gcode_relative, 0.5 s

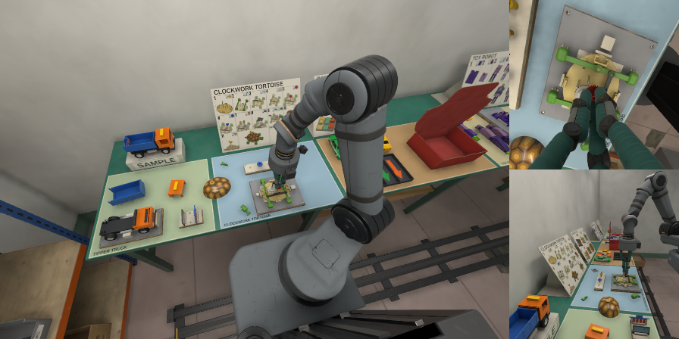R 391 -39 85, 0 0 -100, -47 -88 0, 7. Base. Head -13 54. Camera 10 152 768, 57 -14 -81, -23 -97 0

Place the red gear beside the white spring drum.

G91 G1 X-0.9 Y-0.4 Z-11.9 A0.0 B0.0 C0.0 S0.0
